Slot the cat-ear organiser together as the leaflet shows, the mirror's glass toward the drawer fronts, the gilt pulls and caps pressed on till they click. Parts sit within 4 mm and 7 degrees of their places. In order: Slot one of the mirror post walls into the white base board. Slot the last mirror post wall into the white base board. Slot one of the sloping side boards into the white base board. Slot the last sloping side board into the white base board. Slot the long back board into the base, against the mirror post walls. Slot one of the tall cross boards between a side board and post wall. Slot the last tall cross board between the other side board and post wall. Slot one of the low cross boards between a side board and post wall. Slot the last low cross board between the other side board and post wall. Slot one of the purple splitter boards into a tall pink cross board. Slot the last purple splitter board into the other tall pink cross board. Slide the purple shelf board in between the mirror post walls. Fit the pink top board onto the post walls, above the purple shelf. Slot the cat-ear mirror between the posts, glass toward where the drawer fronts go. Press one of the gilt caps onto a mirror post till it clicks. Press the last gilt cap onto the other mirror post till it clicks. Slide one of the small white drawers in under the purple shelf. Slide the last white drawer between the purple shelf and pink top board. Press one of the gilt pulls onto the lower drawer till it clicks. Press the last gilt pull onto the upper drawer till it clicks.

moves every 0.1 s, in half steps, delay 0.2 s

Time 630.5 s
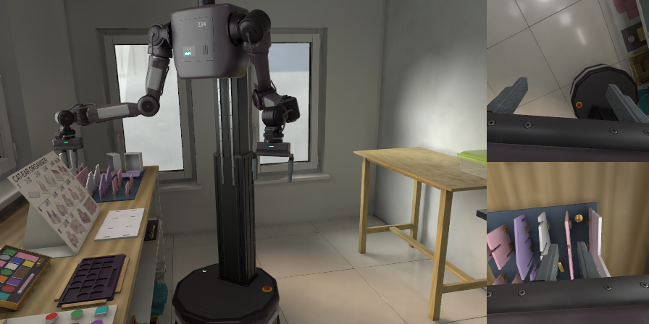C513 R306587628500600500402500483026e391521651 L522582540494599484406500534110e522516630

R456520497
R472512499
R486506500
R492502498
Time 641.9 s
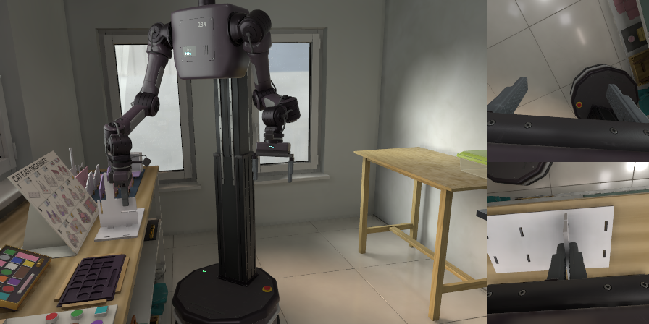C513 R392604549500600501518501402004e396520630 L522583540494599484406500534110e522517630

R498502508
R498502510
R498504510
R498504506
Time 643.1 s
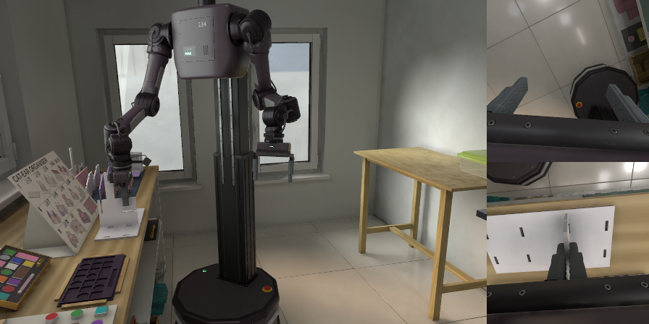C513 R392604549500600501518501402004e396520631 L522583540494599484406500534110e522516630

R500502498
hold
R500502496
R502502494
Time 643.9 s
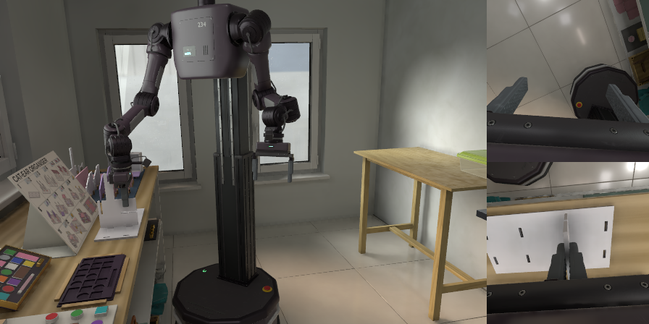C513 R392604548499600501518502402004e396520629 L522583540494599484406500534110e522517630

hold
hold
R500502502
R500504502500500500500
R500506502
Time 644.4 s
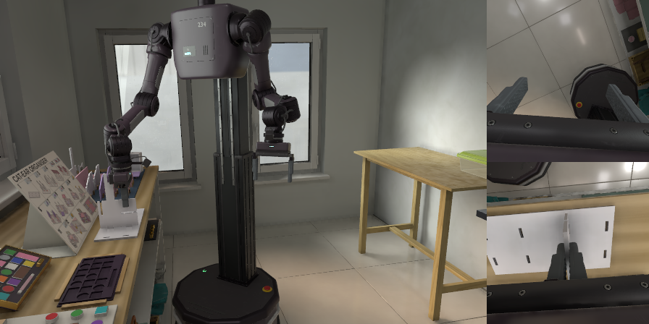C513 R392604548500600501518501402004e396520630 L522583540494599484406500534110e522516630

R500504502
hold
hold
R500498502
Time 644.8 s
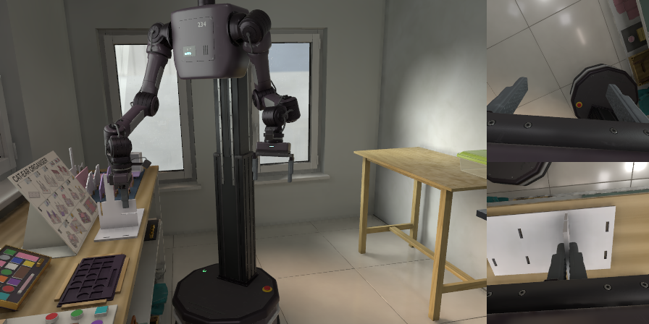C513 R392605548500600501518501402004e396519630 L522582540494599484406500534110e522516630

hold
hold
hold
R500500502500500500510
R500500502500500500505
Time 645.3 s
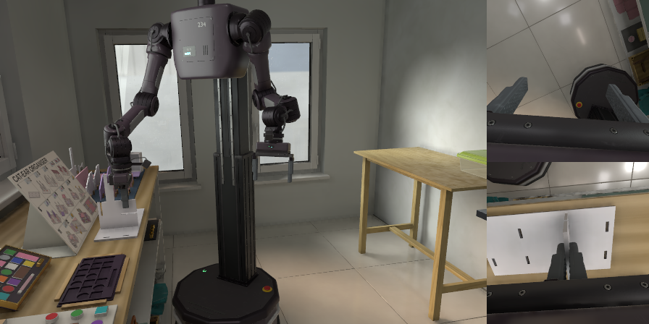C513 R392605548500600501518501402004e396520630 L522583540494599484406500534110e522516630

hold
hold
hold
hold
R500498502500500500518
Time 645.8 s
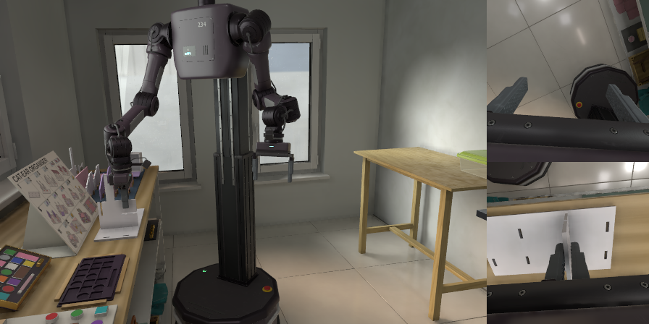C513 R392605548500600501518501402008e396520630 L522583540494599484406500534110e522516630

hold
hold
hold
hold
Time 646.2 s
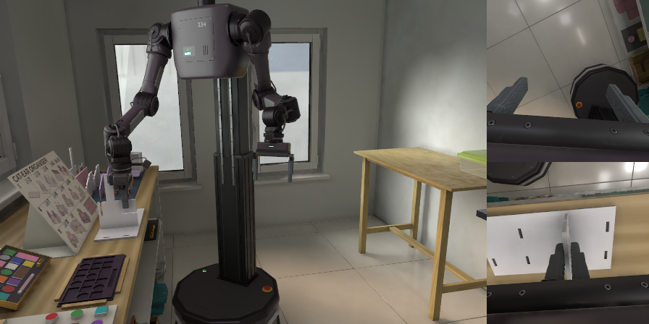C513 R392605548500600501518501402008e396519630 L522583540494599484406500534110e522516630

R500498502
hold
hold
hold
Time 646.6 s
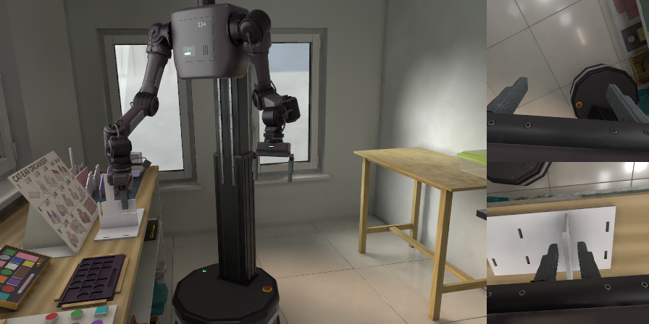C513 R392605548500600501518501402026e396519629 L522583540494599484406500534110e522516630

E501500
E514495
E541486
E574474
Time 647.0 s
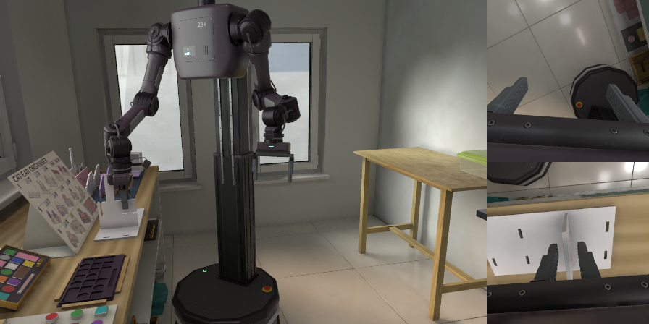C513 R392605548500600501518501402026e396519630 L522583540494599484406500534110e522516630

E599464
E608461
E596466
E566476
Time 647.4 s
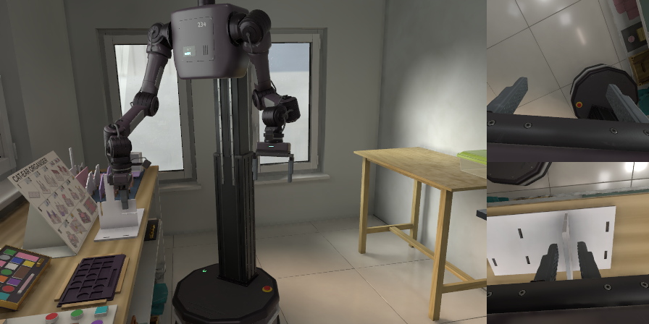C513 R392605548500600501518501402026e396519630 L522583540494599484406500534110e522516630

hold
hold
hold
hold
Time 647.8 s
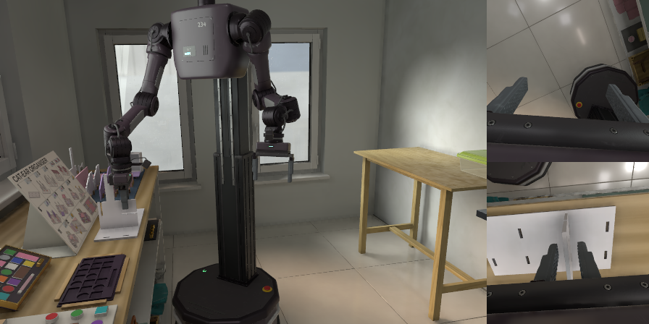C513 R392605548500600501518501402026e396519630 L522583540494599484406500534110e522516630

hold
hold
R501480503
R501460503
R502442504
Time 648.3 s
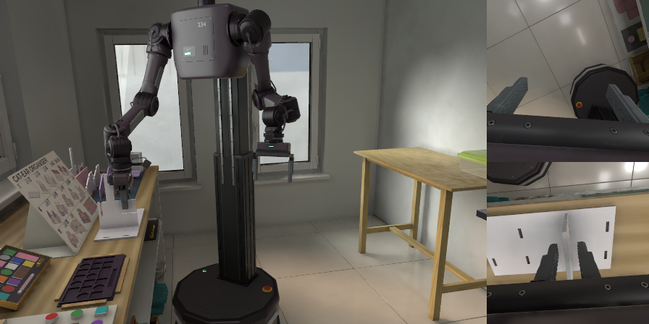C513 R392604548500600501518501402026e396520630 L522583540494599484406500534110e522516630

R502432504
R499438502
R499454502500500500500
R499474502
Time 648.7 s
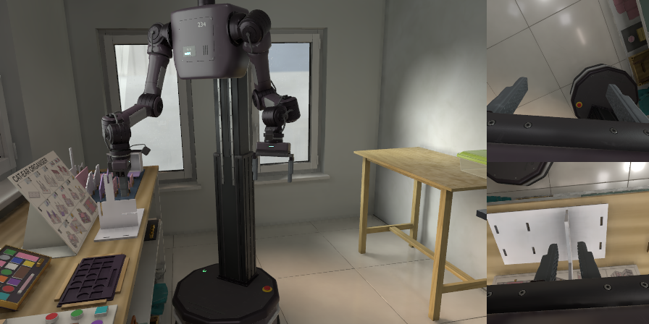C513 R392591549500600500518501402026e401521632 L522583540494599484406500534110e522516630

hold
hold
hold
B499500500
B491497500
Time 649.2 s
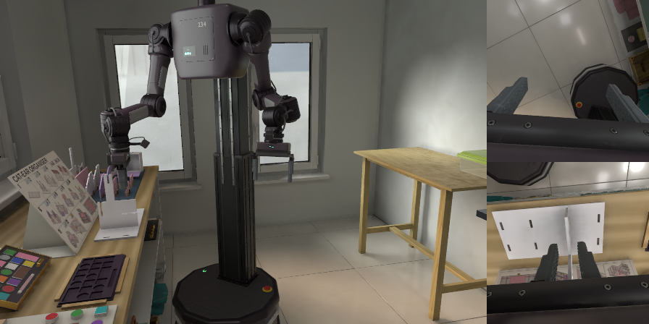C513 R392587548500600501518501402026e403522632 L522583540494599484406500534110e522516630

B476493500
B463489500
B459487499
B464488499
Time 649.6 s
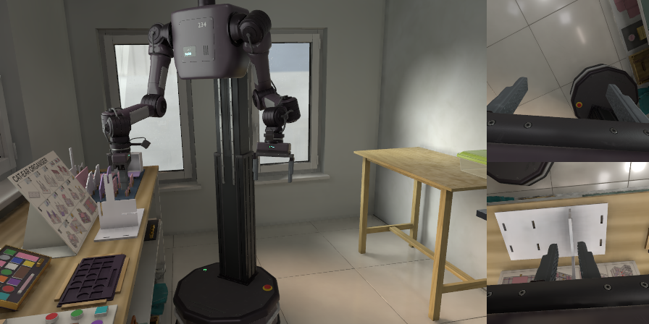C513 R393588554500600501518502402026e405522642 L523583545494599485406500534110e524516640

R497500501 B477493500
hold
hold
hold
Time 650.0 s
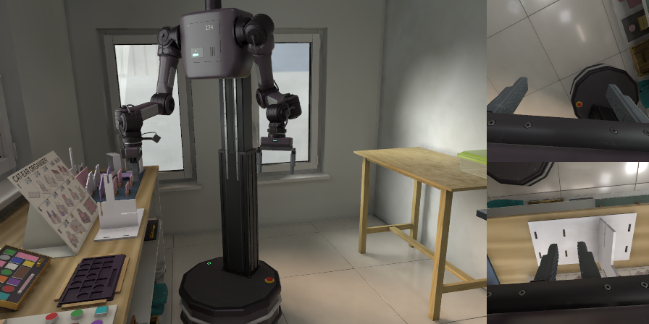C513 R396586572499600500518500402026e407522652 L526582563494598483406500534110e527517651

hold
hold
hold
hold
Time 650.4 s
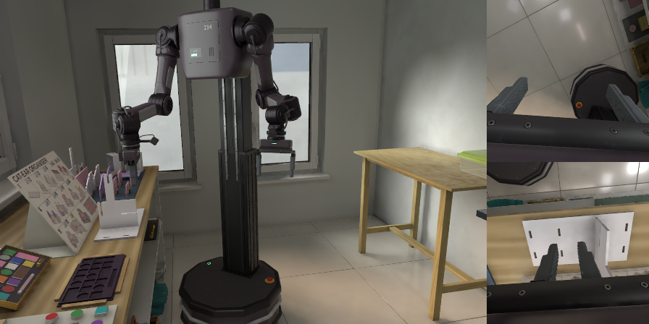C513 R396588567500600501518501402026e407522652 L526583558494599484406500534110e526516650

hold
hold
hold
R501502503 L501502503
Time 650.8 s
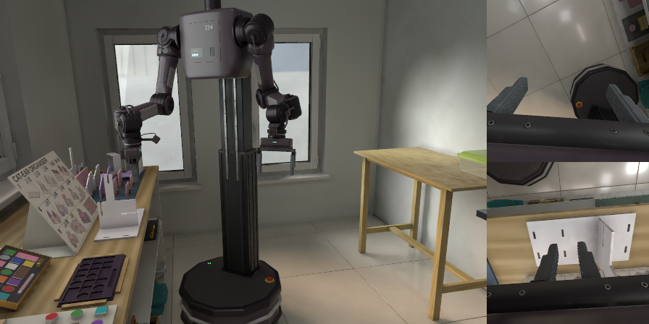C513 R396587569500600501518501402026e407522652 L526582560494599484406500534110e526517650

R503512507e500514500 L503512507e500514500
R501528506e501532498 L501526506e498532499
R501542503e498540499 L501542503e501542498
R498550499e492540497 L498552499e512538500
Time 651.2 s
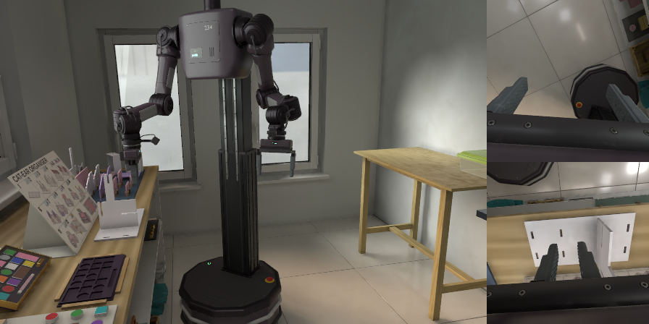C513 R396590569500600501518501402026e407525652 L526585560494599484406500534110e527519650

R497548501e492538497 L499550502e512538500
R501540503e498540499 L501540503e503540499
R502536504e501540498 L501536503e498542499
R501538503e499540497 L501538503e498542499
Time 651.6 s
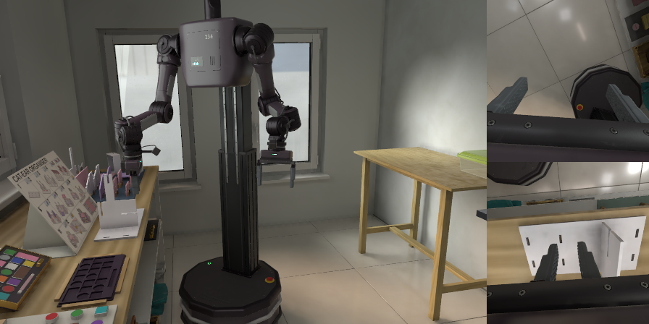C513 R396601568500600501518501402026e406534652 L526596560494599484406500534110e528528651

R499538502e499540497 L499538502e497542498
R499534502e504540498 L499532502e493544496
R502520501e508536498 L499520502e487540494
Le489522495
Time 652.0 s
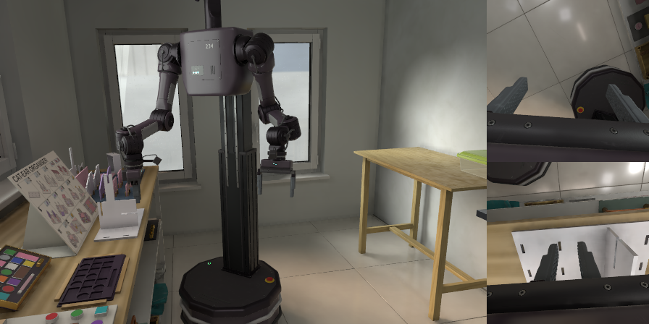C513 R396609569500600501518501402026e406543652 L526604560494599484406500534110e528537651

hold
hold
hold
hold
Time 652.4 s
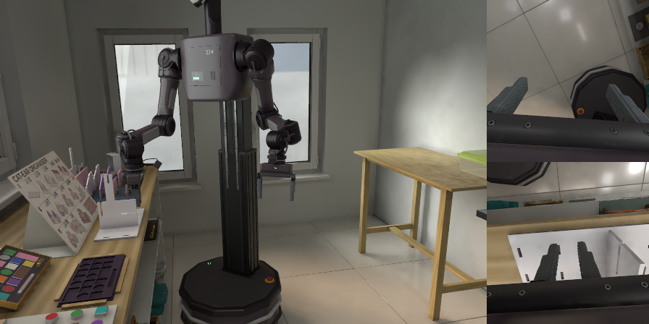C513 R396611569500600501518501402026e407545652 L526606560494599484406500534110e526540650

R486498515496518502500
R470494528493536503500
R457490539492550504500
R450488544491558506500
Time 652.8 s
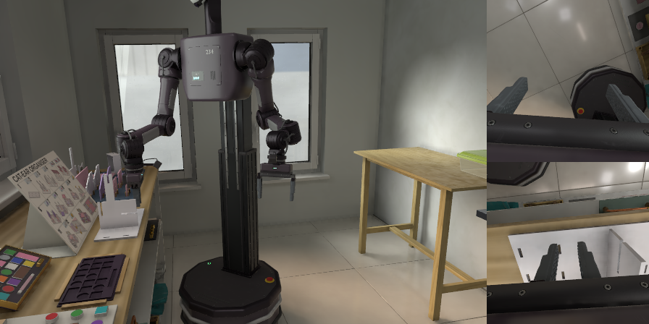C513 R394611570499600499509499400026e408546656 L526606560494599484406500534110e526540650

R447490544490560508500
R447488544490562508500
R447488544491562506500
R446488546491562506500
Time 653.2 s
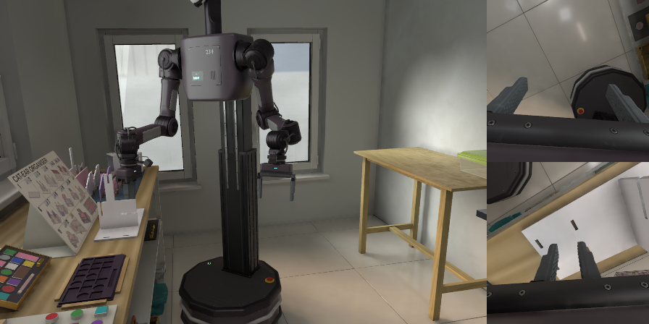C513 R383608579492600494466492406026e408548669 L526606560494599484406500534110e526540650

R446488546491562506500
R446488546491562506500
R449488545493562507500
R448488547492560509500
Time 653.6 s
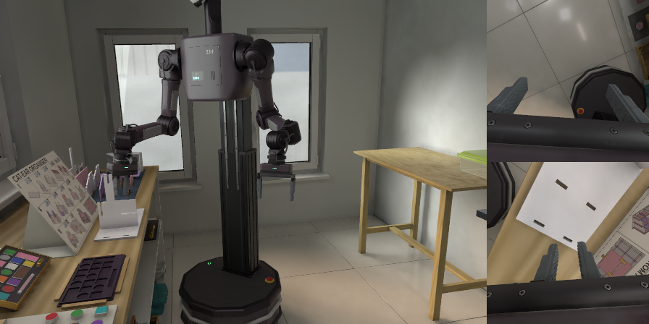C513 R371605589485599493427484433026e407548678 L526606560494599484406500534110e526540650

R446486546490560508500
R446486546491562506500
R448488547491562506500
R449486548490562508500
